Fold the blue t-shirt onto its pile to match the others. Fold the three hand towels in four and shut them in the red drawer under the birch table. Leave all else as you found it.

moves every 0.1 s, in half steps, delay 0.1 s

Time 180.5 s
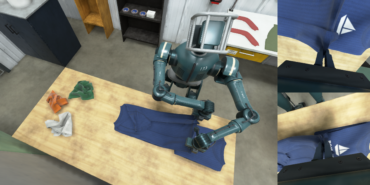C562 R599746324499600500594501465007e526690348 L580746273498600493594500465007e648691309

B500537499
B500536500
B500534500
B501531500
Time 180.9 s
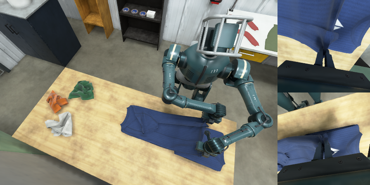C562 R614746319499600500594501465007e542690343 L595746268498600493594500465007e663691304

B501528500
B500525500
B500522500
B500518500
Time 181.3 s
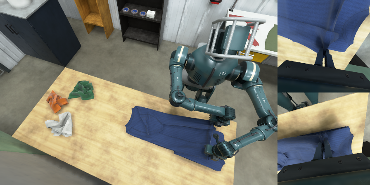C562 R625746314499600501594501465007e553690339 L606746264497600493594500465007e674691299

B500515500
B500510500
B500506500
hold
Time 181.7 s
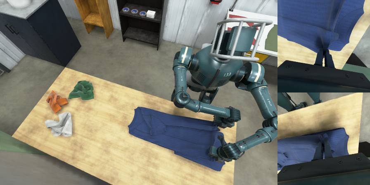C562 R630746313499600500594501465007e559690336 L611746262497600493594500465007e680691297

hold
hold
hold
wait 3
R499500494 L499500494
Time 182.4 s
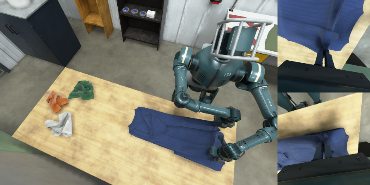C562 R630746313499600500594501465007e560690336 L612746262498600493594500465007e681691297

R498502488 L498502488
R497504480 L497504480
R498506474 L496504472
R500508470 L498506470
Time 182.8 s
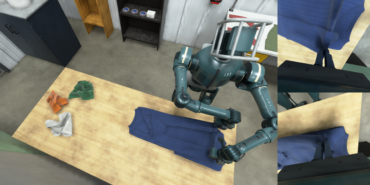C562 R630746309499600501594501465007e560690336 L611747258498600493594500465007e679691297

R500510472 L498510472
R503512479 L503512479
R506514487 L506514487
R511518494498500498500 L511518492
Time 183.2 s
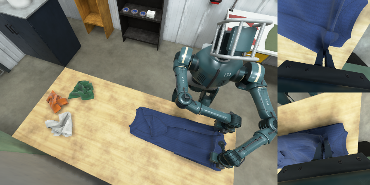C562 R630749304500600501594501465007e562691336 L611749253497600493594500465007e676692297

R514522496 L513522494
R514526498 L514526496
R514530498 L514528498
R514532498 L514532498
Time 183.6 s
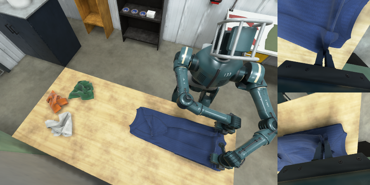C562 R633754303500600500594500465007e565693336 L614754252497600493594500465007e677694297

R514530498 L514532498
R514530496 L514532498
R514532496 L514530498
R514530498500498500500 L516530496
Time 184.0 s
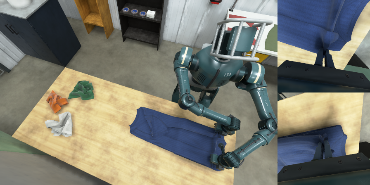C562 R636760303500600500594500465007e569697336 L617760252498600493594500465007e680698297

R514528500 L516530496
R514526498 L514528498e504506499
R514528498 L512526498
R512526498 L512524498
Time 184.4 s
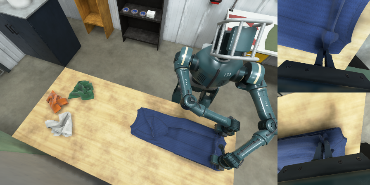C562 R639767302500600500594500465007e573700337 L620767251498600493594500465007e681700298

R512520498 L512522498
R510516499 L510516499
R506512499 L506510499
L504506499
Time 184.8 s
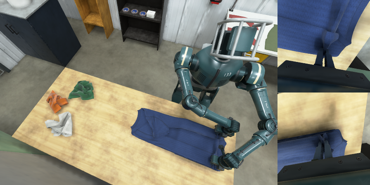C562 R641771302500600500594500465007e576703338 L622770251497600493594500465007e683702298

R502502500
hold
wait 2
L500502500
R504502499500500498504 L502502500500500500503
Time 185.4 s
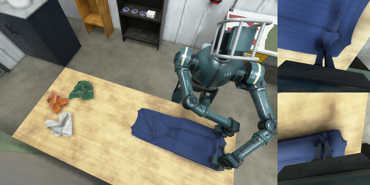C562 R641771302500600500594500465007e576703338 L622771251498600493594500465007e683702298

R508502499 L506502497
R510500497497500496510 L510502497500500500510
R510500497497500494500 L512500496
R508500497497500494511 L510500497500500500511
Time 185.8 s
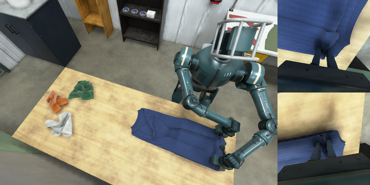C562 R642771302502600499594498465021e577703338 L624771251498600493594500465021e684702298

R510500497499500494500 L509500495
R510500497499500494512 L509502495500500500512
R510500497497500494500 L510500497
R508500497497500494512 L510500497500500500512
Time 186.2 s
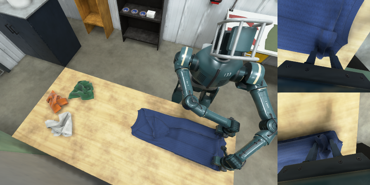C562 R644771301506600498594493465041e576704338 L625771250498600493594500465042e685702299

R510500497497500494500 L512500496
R510500497499500494512 L512502496500500500512
R510500497499500494500 L510502497
R508500497 L508500497
